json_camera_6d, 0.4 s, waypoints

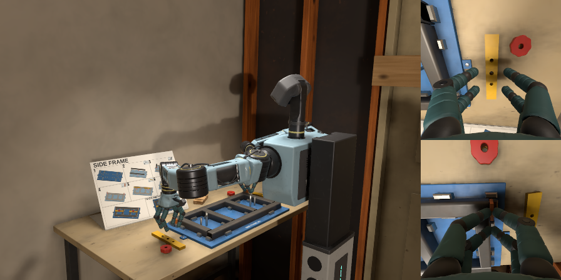R 196 257 1932, 4 98 20, 70 -17 70, 0, tips 18 -6 130, 19 10 131, -19 6 130, -19 -4 130. L -158 331 1462, -1 98 19, -72 13 -68, 41, tips 18 29 131, 19 -28 131, -19 -29 131, -19 28 131. Base. Camera 1531, 1 -98 -19
{"right": {"position": [0.196, 0.257, 1.932], "rotation": [-0.714, -0.113, 0.691, 0.699, -0.166, 0.695], "gripper": 0.000, "thumb": [0.018, -0.006, 0.130], "index": [0.019, 0.010, 0.131], "middle": [-0.019, 0.006, 0.130], "ring": [-0.019, -0.004, 0.130]}, "left": {"position": [-0.158, 0.331, 1.462], "rotation": [0.694, 0.141, -0.706, -0.720, 0.127, -0.682], "gripper": 0.041, "thumb": [0.018, 0.029, 0.131], "index": [0.019, -0.028, 0.131], "middle": [-0.019, -0.029, 0.131], "ring": [-0.019, 0.028, 0.131]}, "base": [0.000, 0.000, 0.000]}

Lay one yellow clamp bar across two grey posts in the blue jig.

{"right": {"position": [0.196, 0.260, 1.932], "rotation": [-0.714, -0.113, 0.691, 0.699, -0.166, 0.695], "gripper": 0.000, "thumb": [0.018, 0.016, 0.117], "index": [0.019, -0.026, 0.105], "middle": [-0.019, -0.026, 0.107], "ring": [-0.019, 0.028, 0.105]}, "left": {"position": [-0.167, 0.372, 1.476], "rotation": [0.701, 0.139, -0.700, -0.714, 0.129, -0.688], "gripper": 0.041, "thumb": [0.018, 0.028, 0.131], "index": [0.019, -0.029, 0.131], "middle": [-0.019, -0.029, 0.131], "ring": [-0.019, 0.028, 0.131]}, "base": [0.000, 0.000, 0.000]}
